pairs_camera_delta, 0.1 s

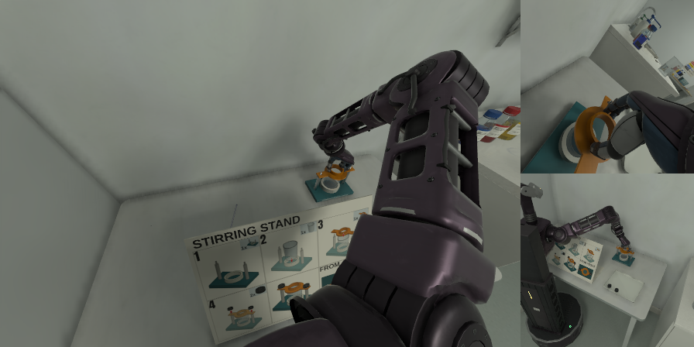R 293 -18 667, 0 69 72, 99 -11 10, 48, tips 13 12 105, 20 75 107, 6 70 105, -9 36 47, -18 35 43. Base. Head -30 46. Camera 591, 0 -69 -72

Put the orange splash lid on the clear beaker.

position x=+0 y=+1 z=+0 grip=-14 thumb thumb_x=+0 thumb_y=+1 thumb_z=+0 index index_x=-1 index_y=+0 index_z=+1 middle middle_x=+0 middle_y=-1 middle_z=+0 ring ring_x=+0 ring_y=+0 ring_z=+0 little little_x=+0 little_y=-1 little_z=+0 | base forward=+0 left=+0 turn_left=+0.0
